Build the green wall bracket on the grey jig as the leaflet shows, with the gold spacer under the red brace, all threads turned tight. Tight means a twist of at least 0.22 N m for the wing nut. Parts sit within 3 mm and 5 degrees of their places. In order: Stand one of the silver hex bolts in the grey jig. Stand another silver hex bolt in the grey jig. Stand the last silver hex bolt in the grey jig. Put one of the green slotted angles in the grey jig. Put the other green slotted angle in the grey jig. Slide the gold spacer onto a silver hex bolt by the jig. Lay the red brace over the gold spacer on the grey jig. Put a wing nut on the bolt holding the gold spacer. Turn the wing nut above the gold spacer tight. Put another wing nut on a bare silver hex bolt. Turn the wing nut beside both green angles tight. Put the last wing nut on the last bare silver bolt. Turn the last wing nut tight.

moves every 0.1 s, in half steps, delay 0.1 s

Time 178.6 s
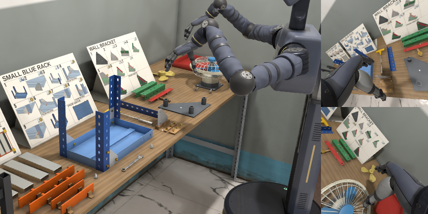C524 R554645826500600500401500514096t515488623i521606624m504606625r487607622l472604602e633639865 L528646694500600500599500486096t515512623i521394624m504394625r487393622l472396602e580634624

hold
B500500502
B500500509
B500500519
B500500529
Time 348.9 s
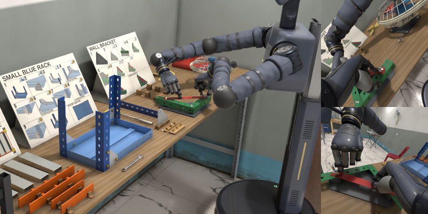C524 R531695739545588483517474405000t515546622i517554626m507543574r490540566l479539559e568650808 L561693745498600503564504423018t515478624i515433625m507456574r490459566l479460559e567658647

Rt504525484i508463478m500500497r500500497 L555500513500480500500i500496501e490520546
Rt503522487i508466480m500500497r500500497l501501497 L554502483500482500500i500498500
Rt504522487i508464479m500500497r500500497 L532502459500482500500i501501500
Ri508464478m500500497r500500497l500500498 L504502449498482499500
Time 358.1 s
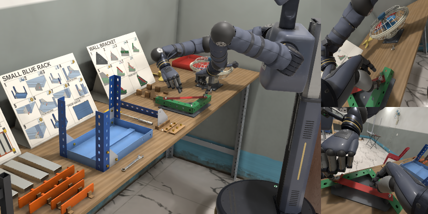C524 R532689739546588484517474405000t510552621i520538619m506546561r490543555l478542550e568648811 L562689748495599512538514409016t515475624i515431625m507456574r490460566l478461559e563596656

Ri499510503m500498503r500499502l501499502 L503498497
Rt503494503i499507502m500498504r500499504l501498504
Ri500506502m500498505r500498504l501498504
Ri501505503r500499503
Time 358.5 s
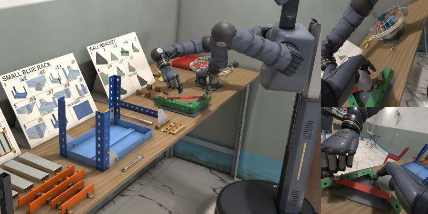C524 R532689739546588484517474405000t508549623i520542619m506545563r490542558l478541553e568648811 L563688748495599512538514409016t515475624i515431625m507456574r490460566l478461559e563596656

Rt503495502m500499504 Lt501498500i500503500
R502500510t503495502i501505503m500499504r500500501l500500501 L502490504501496498500t501495500i500505500
R505500525i501505502e505494522 L504476514501490496500t500495500i500505500
R508500543t502495502i501506502r500500501e509494536 L510470535502480491500t500498500i500502500
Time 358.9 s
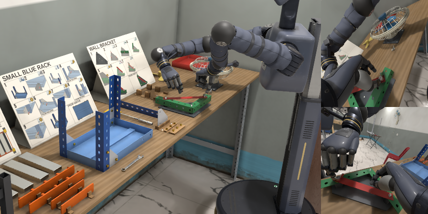C524 R532689740546588484517474405000t509548623i520542620m506544565r490542560l478540554e568648811 L563687748495599513540514410011t515472624i515434626m507456574r490460566l478461559e563596656

R509498557i502506502m500499503l501500501e512496544 L515474557503470487500t500493498i501508498m500500499r500500499
R510500569t502496501e518500552 L520486575506460481500t500499500i500502500m499500500r500500501e481508578
R511500577e521500555 L523498588509452477500t500495499i500506499m500500499r500500499e471538586
R511500577t501498500e524498552 L524510592512446476500t501488497i502512496m500500497r500500498l501499498e464576585
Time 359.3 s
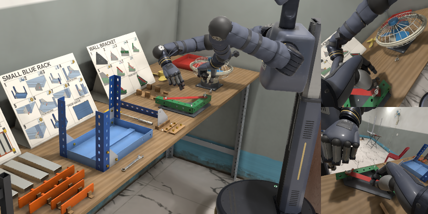C524 R534689755545588484517474405000t509547624i522545621m506544568r490542561l479540555e572647824 L567683764505598517566510426005t515467624i516439625m506456574r490460566l478461559e559596671

R510500569t501497501 L526518587514444478500t500501501i500498501m500501500r499500500l501500500e470588588
R509500557 L523530575516450482500i499494501m500500501r500500501e483582588
R508500546 L519540564514458486500l500500501e491574576
R506500534 L513548543512468492500e496570557
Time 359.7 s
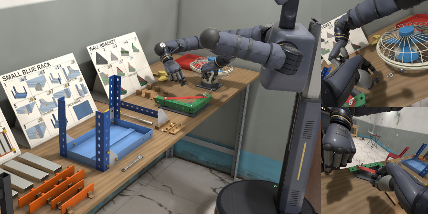C524 R536689768545588484517474405000t509545624i522547622m506543568r490542561l479540555e577646832 L572689781510595530589504455005t515467624i516439625m506456574r490460566l479461559e555614689

R505500522 L507550522510476495500e498576533
R502500510 L504542508505486497500t500501500e496566507
Re502502501 L502530501e498548499
Ri499500500 L500516500e500528497
